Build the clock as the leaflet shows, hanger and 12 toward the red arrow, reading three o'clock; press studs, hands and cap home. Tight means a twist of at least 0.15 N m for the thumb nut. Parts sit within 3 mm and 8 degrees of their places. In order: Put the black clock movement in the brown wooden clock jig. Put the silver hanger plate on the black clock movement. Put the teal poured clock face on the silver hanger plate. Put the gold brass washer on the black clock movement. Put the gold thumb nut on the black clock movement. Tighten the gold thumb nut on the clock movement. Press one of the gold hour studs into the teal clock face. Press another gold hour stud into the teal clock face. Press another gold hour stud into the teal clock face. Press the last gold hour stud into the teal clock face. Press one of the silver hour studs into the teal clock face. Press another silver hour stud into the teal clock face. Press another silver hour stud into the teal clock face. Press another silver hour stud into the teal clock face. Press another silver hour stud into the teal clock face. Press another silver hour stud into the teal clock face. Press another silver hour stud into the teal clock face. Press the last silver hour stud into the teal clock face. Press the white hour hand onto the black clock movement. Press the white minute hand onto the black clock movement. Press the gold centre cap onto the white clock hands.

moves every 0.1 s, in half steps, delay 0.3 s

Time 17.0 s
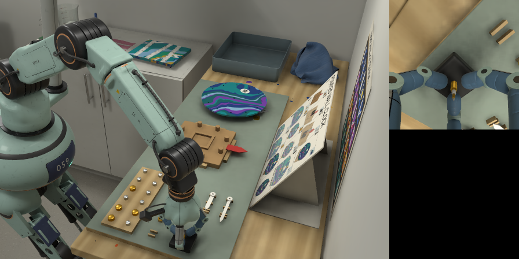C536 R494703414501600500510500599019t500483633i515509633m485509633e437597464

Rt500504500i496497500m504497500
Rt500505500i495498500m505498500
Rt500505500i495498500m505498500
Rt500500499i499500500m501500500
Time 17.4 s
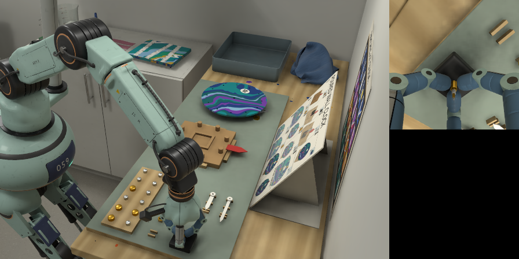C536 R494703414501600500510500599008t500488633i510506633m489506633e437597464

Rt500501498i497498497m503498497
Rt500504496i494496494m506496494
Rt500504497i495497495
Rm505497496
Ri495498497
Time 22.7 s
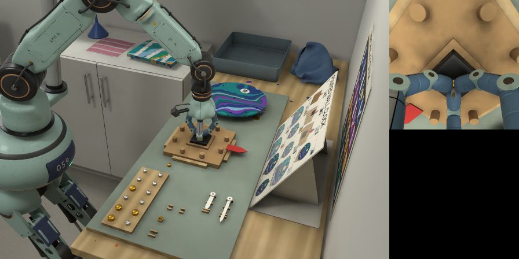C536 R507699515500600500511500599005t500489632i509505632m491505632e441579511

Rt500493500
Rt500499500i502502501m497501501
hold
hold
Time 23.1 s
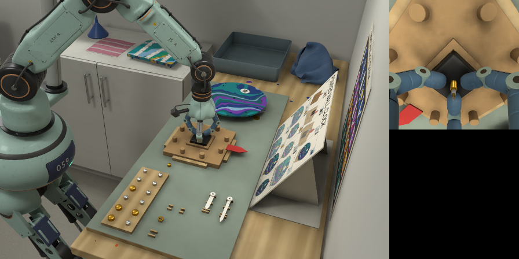C536 R507699515500600500511500599025t500478633i517510632m483510632e441579511

hold
R500486500
R500470500
R500454500
R500446500
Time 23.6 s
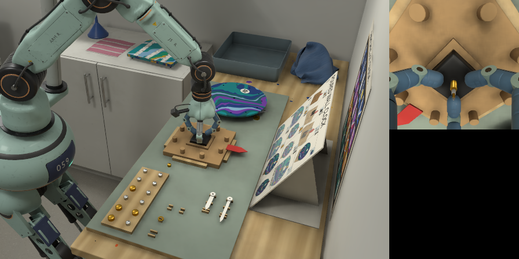C536 R506699515500600500511500599030t500477633i520512633m480511633e441579511

R500448500
R500458500
R500476500
hold
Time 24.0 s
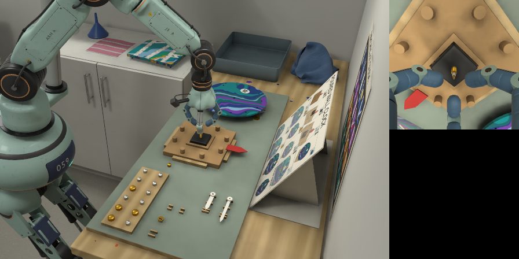C536 R507687515500600500511500599030t500477633i520512633m480511633e436574511

hold
hold
B500501500
B500504500
B500508500
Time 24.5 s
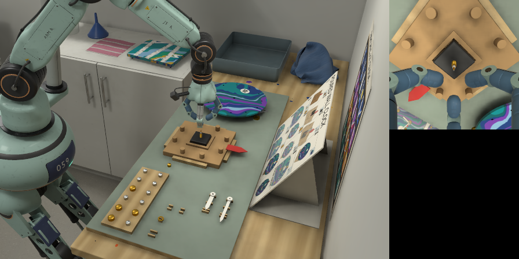C536 R507684515500600500511500599030t500477633i520512633m480511633e434573511

R500500503499500501500 B500512500
B500516500
B500520500
B500524500
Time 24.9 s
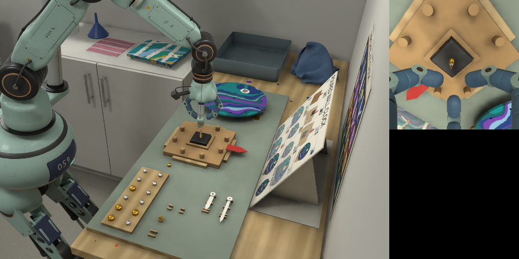C536 R507684518500600500511500599030t500477633i520512633m480511633e436573514

B500527500
B500530500
B500532500
B500534500
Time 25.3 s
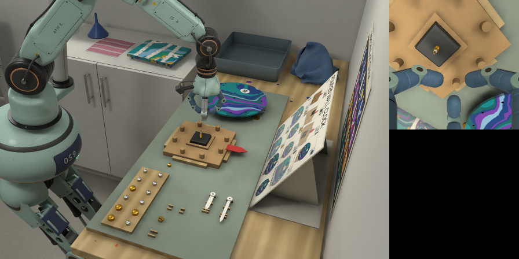C536 R511684527500600499511501599030t500477633i520512633m480511633e439573524

B500535500
B500537500
B500538500
B500538500
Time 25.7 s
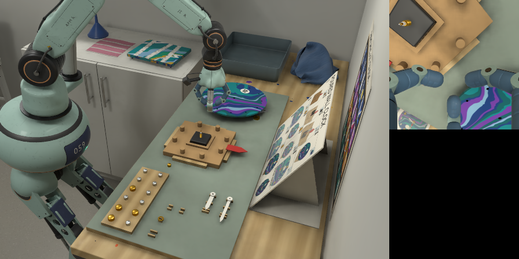C536 R516684541500600499511501599030t500477633i520512633m480511633e444573538

B500537500
B500537499
B500535499
B500533500
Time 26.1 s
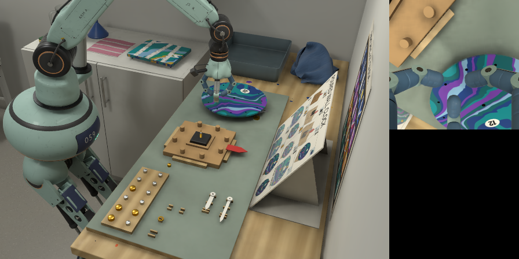C536 R522684557500600499511501599030t500477633i520512633m480511633e450573553

B500531500
R500500497 B500530500
B500527500
B500523500
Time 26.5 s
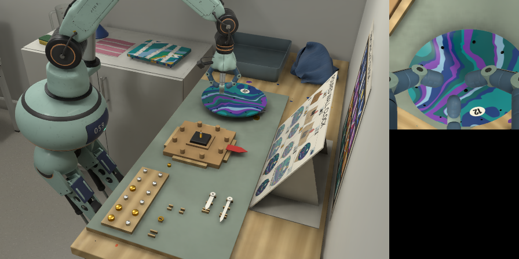C536 R527684570500600499511501599030t500477633i520512633m480511633e455573567

B500519500
B500516500
B500512500
B500508500
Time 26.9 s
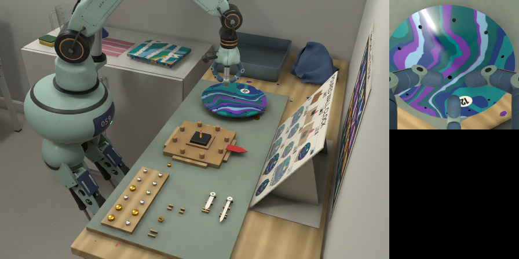C536 R531684579499600499511501599030t500477633i520512633m480511633e459573575

hold
hold
hold
hold
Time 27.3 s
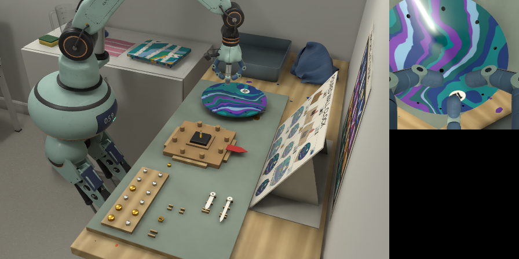C536 R533684584499600499511501599030t500477633i520512633m480511633e461573580

hold
R504502499500520500500t500502499i498499499m502499499
R510502496500542500500t500506497i493495496m508496496
R515504493500554500500t500503499i497498498m504498498
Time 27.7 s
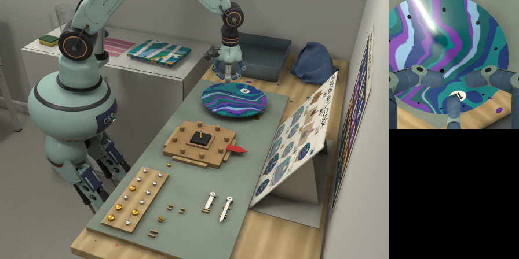C536 R532684583500600499511501599030t500477633i520512633m480511633e461573580

R518506493500560500500t500507497i492495495m509495495
R520508494501562499500t500500501i499499500m501499500
R522506491501560499500t500504498i493496497m507496497
R527506490500562500500t500496503i505503504m495503504
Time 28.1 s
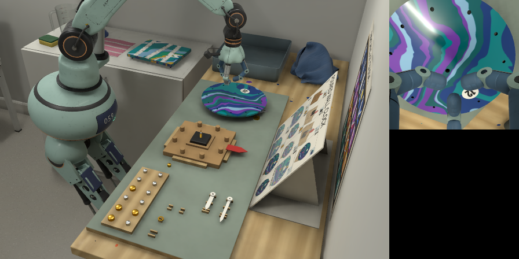C536 R535685582499600499547501588019t500482631i515509630m485508630e463575580

R528508488500562500500t500497502
R532510487499562499500
R535512487500562497500
R539512485501562499500
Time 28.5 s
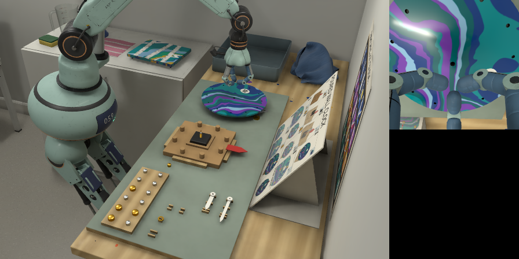C536 R540686580499600500579501562015t500482631i513507630m487507630e466578579

R541512484500560500500
R544514484500562500500
R545514482501562499500
R544512481501560499500
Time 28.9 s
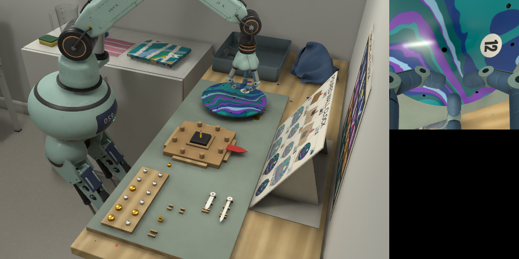C536 R549689577499600499599501514024t500480632i518510633m483510633e473586578

R545512482499562499500
R544514484499562499500
R541514484501562499500
R538512484501562499500
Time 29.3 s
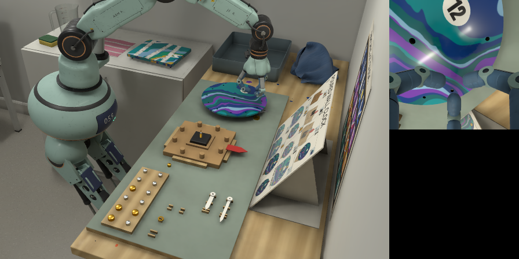C536 R559692573499600500594501467024t500480632i518510633m483510633e480596576

R537510485499562499500
R532510487499562499500
R528508488501562499500
R524508490501560499500
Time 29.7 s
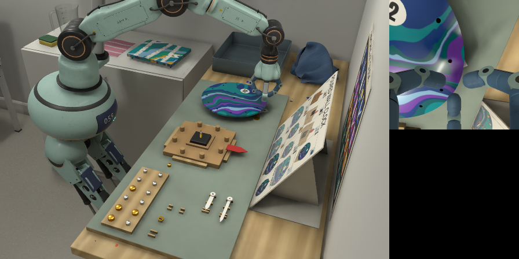C536 R568694569499600500569500427024t500480632i518510633m483510633e485607575

R522508491500558500500
R523506494500546500500
R520506494500528500500
R513504496500514500500
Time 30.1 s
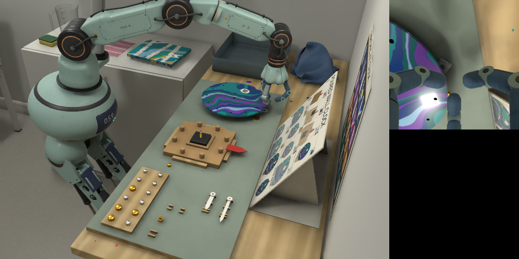C536 R573696567500600500534500406024t500480632i518510633m483510633e488614574

hold
hold
R500500500
R500502500
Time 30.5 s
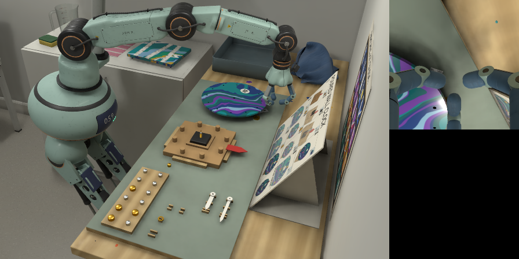C536 R576697566499600500516500401024t500480632i518510633m483510633e491623574

R501510499
R501518499
R501528501
R499532501
